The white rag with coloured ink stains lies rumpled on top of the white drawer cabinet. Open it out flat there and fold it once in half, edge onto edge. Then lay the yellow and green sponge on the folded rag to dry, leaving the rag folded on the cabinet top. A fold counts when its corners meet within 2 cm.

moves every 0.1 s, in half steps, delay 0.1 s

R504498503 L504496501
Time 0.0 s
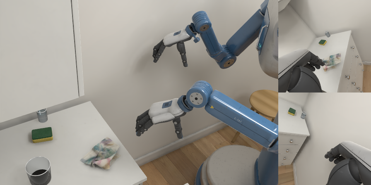C539 R556741620500600500403500523136t521485675i530648677m506649678r482650673l460647646e644760668 L536744490500600500597500477136t521515675i530352677m506351678r482350673l460353646e663704434

R500496498500498500500t500503501i500497501m500496500r500496500l500497501 L502496502t500497501i500503501m500504500r500504500l500503501
R495494491502494500500t500507501i500493501m500493500r500493500l500495503e480488511 L495496503t500493501i500507501m500507500r500507500l500505503
R485492479506488501500t500510501i500490501m500490500r500490500l500493504e461474526 L487496504t500490501i500510501m500510500r500510500l500507504
R477490470510480500500t500510500i500490500m500490500r500490500e452466522 L481494505500502502500t500490500i500510500m500510500r500510500
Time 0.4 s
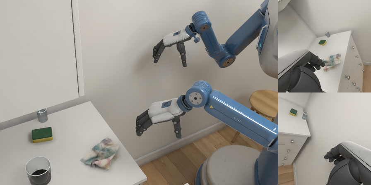C539 R555740619500600501402500520131t521490677i530642678m506644678r482644673l460643648e643759669 L535744490501600500597499477131t522510677i530358678m506357678r482356673l460357648e662703434

R469484456512472500500t500510500i500491500m500490500r500490500l501494503e440456520 L474492508498504502500t500490500i500509500m500511500r500510500l501505503
R464482447514468502500t500510500i500491500m500490500r500490500l501494503e428444530 L468490507t500490500i500509500m500511500r500510500l501506503
R461480443513466504500t500510500i500490500m500489500r500490500l500492503e418430541 L466490508500504502500t500490500i500510500m500510500r500511500l500508503
R461480443513466504500t500511500i500490500m500489500r500490500l500492503e418420543 L464490508t500489500i500510500m500510500r500511500l500509503
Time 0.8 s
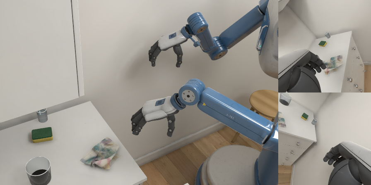C539 R548738610498599512400498500105t521503677i530629678m506630678r482630673l461635652e630750675 L529743491501600499597499475105t522497677i530371678m506371678r482370673l461365652e656698432

R461478443511466504500t500511500i500490500m500489500r500489500l500493502e423414537 L464490508500504502500t500489500i500510500m500510500r500511500l500507502
R463478445511464506500t500511500i500490500m500490500r500489500l500492501e427412532 L466490508t500489500i500510500m500511500r500510500l500508501
R463480445511464508500t500510500i500489500m500490500r500489500l500491501e434412527 L466490508499502504500t500490500i500511500m500511500r500510500l500509501
R463480443511464508500t500510500i500489500m500489500r500490500l500491500e448428507 L466490508499502504500t500490500i500511500m500511500r500510500l500510500
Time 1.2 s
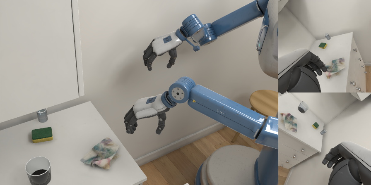C539 R539734598491597523403497474077t521517677i530616678m506616678r482616673l461623655e614732683 L521742493501600498596499472077t522483677i530384678m506384678r482384673l461377655e647688431

R466480448509468508500t500509500i500489500m500489500r500490500l500490500e465450490 L468490509500504502500t500491500i500511500m500511500r500511500l500510500
R472482453507470509500t500509500i500489500m500489500r500490500l500490500 L473490505t500491500i500511500m500510500r500511500l500510500e465460502
R473484455507472509500t500509500i500489500m500490500r500489500l500490500 L475490504499502504500t500491500i500511500m500510500r500511500l500510500e472502509
R470484452508470512500t500509500i500494500m500495500r500495500l500490500 L473490505499502504500t500491500i500506500m500505500r500505500l500510500
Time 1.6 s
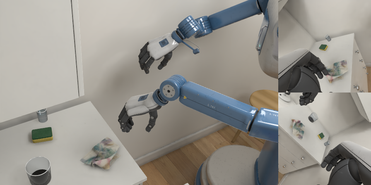C539 R531731587480594528412496453051t521529677i530601678m506602678r482603673l461610655e605719683 L513740494501600497595499470051t522471677i530399678m506398678r482398673l461390655e639677431

R466482448508466514500t500503500i500498500m500499500r500495500l500490500 L468492509t500497500i500504500m500505500r500504500l500505500
R465482443508464514500t500507498i500494498m500497499l500494500e476462486 L464490508500504502500t500494499i500506499l500505500
R463480445508466514500t500499500i500498500m500498500r500499500l500499500e468440497 L464492508t499500500i500501500m500501500r500501500l500501500
R462480447506466515500t500502500m500497500r500499500l500499500e467432500 L466490508499504504500t500498500m500501500r500501500l500503500
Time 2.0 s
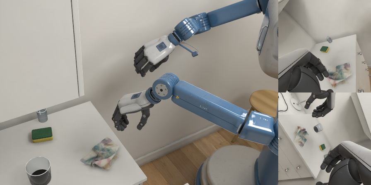C539 R522728576466589530426494433037t521537676i530594677m506597677r482596673l461599655e600712679 L506739495500600497595499468037t522464676i530407678m506405678r482403673l461399655e633686435

R464480447506464515500t500506500i500497500m500499500e469428503 L466490510t501492499i500503499m500503499
R466480448504464515500t500500501i500501500e474432500 L466490508498504502500t500499500i500499500m500501500
R466478448503464517500t500501500i500500499m500499500e475426502 L466490508498504502500t500501500i500499500m500499500
R464478447501464516500t500498500i500502500m500500501e476418500 L466484508
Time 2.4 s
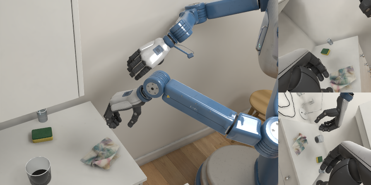C539 R513724564451583525445493417034t521539677i530594678m506595678r482596673l461599655e593697679 L497738497499600496594500465033t522460676i530406678m506406678r482404673l461401655e626694440

R464476447501464516500e476408496 L466480508497504504500
R464472449499466516500e482420489 L466466508497506504500
R466468451499466518500m500500499e489448484 L466450506497506504500
R466464451497464518500 L466434508497506504500
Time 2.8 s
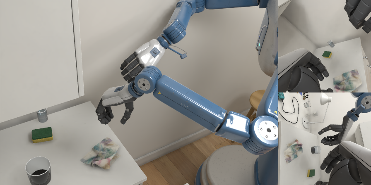C539 R504720552437576514468491406036t521538676i530595678m506595678r482596673l461599655e588678678 L489733498498600495592500462036t521462676i530405678m506405678r482404673l461401655e618698446

R464460451497464518500 L466424510497506504500
R462458451497464518500 L466418510497508504500
R462458449497464518500 L466420508498508502500
R464460451495466517500e496476463 L466422508498508502500
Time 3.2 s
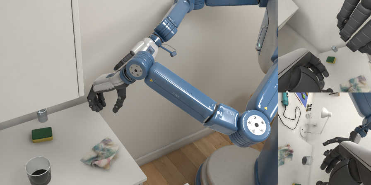C539 R495712541427568497494489401036t521538676i530595678m506595677r482596673l461599655e587671674 L481718500496600493590501457036t521462676i530405678m506405678r482404673l461401655e608696452

R465462453493468515500e496478455 L468424507497506504500
R470466462494472513500 L472434507497506504500
R473466469494476513500 L479442506497506504500
R480474474494482511500 L485454507
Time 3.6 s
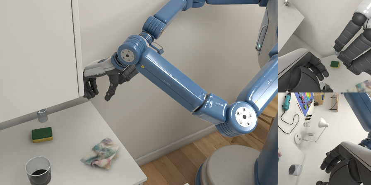C539 R487705531423560479516487402036t521538676i530595678m506595677r482596673l461599655e586664667 L474704501495600492588501452036t521462676i530405678m506405678r482404673l461401655e598692458

R487480482494486509500e502520466 L489464504500502502500
R498488489 L493478503500502502500
R500492498498496502500
R506494499
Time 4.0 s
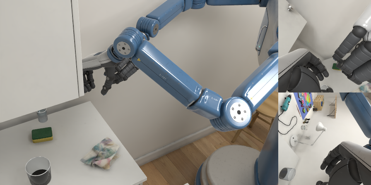C539 R483701526423556471525485404036t521538676i530595678m506595677r482596673l461599655e586664663 L471698501494599492587502450036t521462676i530405678m506405678r482404673l461401655e593689462

hold
L504496503
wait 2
R508494503 L506494503
R510492504 L506492503
